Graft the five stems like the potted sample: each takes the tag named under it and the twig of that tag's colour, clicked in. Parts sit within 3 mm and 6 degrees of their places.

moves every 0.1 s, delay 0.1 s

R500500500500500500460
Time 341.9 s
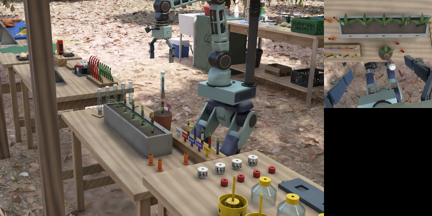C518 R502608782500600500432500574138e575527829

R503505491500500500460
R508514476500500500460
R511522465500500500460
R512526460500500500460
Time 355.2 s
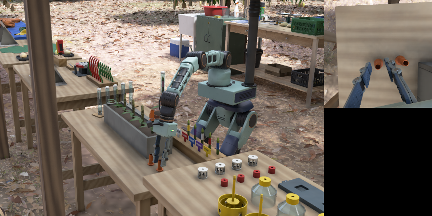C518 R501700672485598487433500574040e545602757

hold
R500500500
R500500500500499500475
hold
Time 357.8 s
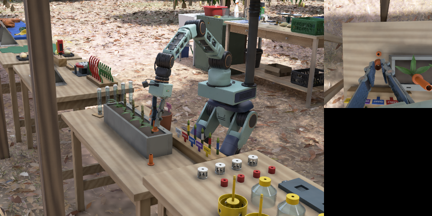C518 R495658693485598486432500574018e544563777

R488471539
R487474542
R487477543
R487480544501501500500
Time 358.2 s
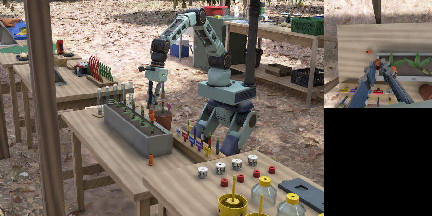C518 R489645710485598486432500574018e545550791

R486484545
R485490547
R485496548
R486504546
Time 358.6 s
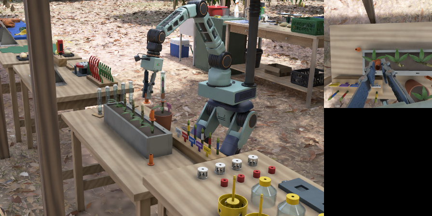C518 R483638729485598486433500574018e547542804

R488512540
R492519528
R495521515
R498514506
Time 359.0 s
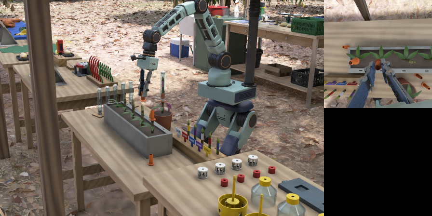C518 R478642746485598486433500574018e548538812

hold
hold
hold
R500501500
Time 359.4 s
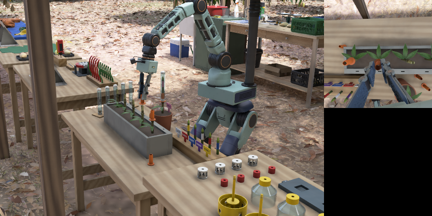C518 R478646748485598486433500574018e547539811

hold
hold
hold
R500502500
R500505500499500500500
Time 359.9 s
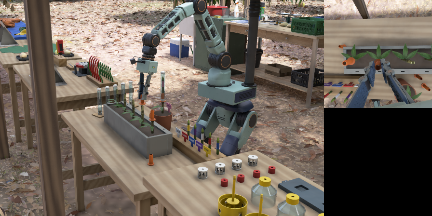C518 R478646748485598487433500574018e547539811

R500510500
R500514500
R500519499
R500522500
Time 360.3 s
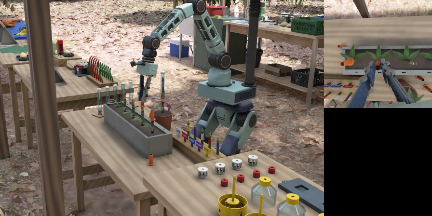C518 R478650748485598486433501574018e546540811

R500519500
R500513500
hold
hold
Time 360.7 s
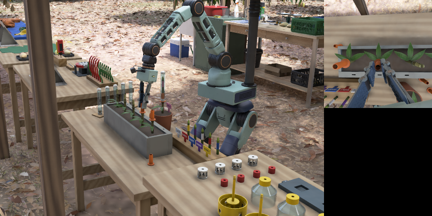C518 R478658748485598486433500574018e543542809

R500500500
hold
R500500500500500500522
hold
hold
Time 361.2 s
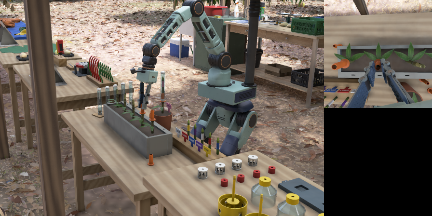C518 R478658748485598486433500574018e543542809

hold
hold
hold
R500498500
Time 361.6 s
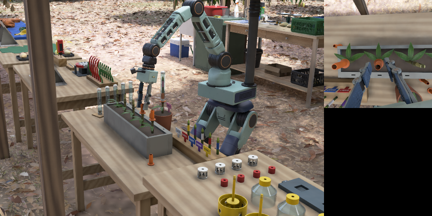C518 R478658748485598486433500574040e543542809

R500484500
R503470500
R519466502500504500500
R537473502500508500500
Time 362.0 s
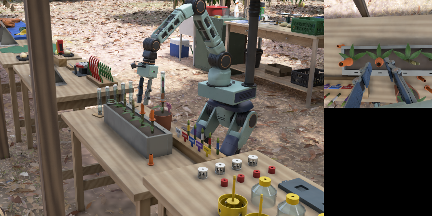C518 R479650748485598486434501575040e546540810

R546480497500510500500
R548487490501510500500
R546496480501510500500
R542504472500510499500
